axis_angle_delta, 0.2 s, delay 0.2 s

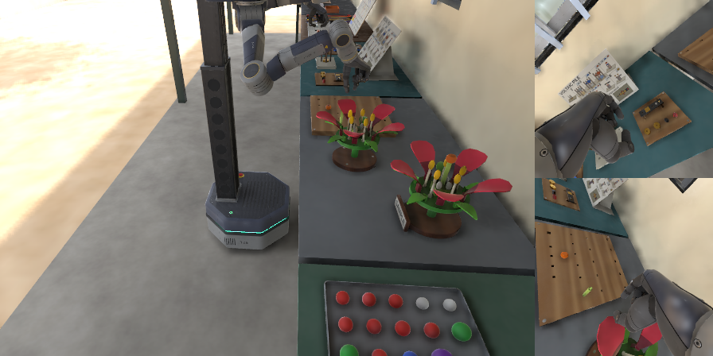R 471 -356 1055, 0 -1 -100, 72 69 -1, 14, tips 15 27 124, 15 68 126, 6 44 74, -10 40 66, -22 39 59. L 370 370 1112, -1 0 -100, -100 0 1, 11, tips 17 -28 107, 17 -65 108, 6 -43 74, -10 -40 66, -21 -39 59. Base. Camera 272 -1591 1519, -8 81 -58, 100 9 -2

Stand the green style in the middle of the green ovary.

right position: -1.1 6.9 -6.3; rotation: 0.22 -0.22 0.95 2.0; gripper: 1.4; thumb: 0.0 0.0 0.0; index: 0.0 0.0 0.0; middle: 0.0 0.0 -0.1; ring: 0.0 0.0 0.0; little: 0.0 0.0 -0.1
left position: 0.0 0.0 0.0; gripper: 1.1; thumb: 0.0 0.0 0.0; index: 0.1 0.0 0.0; middle: 0.0 0.0 0.0; ring: 0.0 0.0 0.0; little: 0.0 0.0 0.0
base: 0.0 0.0 0.0
